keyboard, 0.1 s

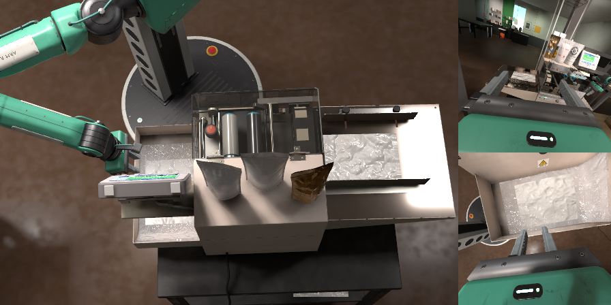R -354 1737 598, 34 94 0, 3 -1 -100, 31. L 260 1459 1050, 0 7 -100, -99 -11 -1, 110. Camera 2668, -5 94 34, 100 5 0

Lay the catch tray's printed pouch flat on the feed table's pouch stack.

R> f3
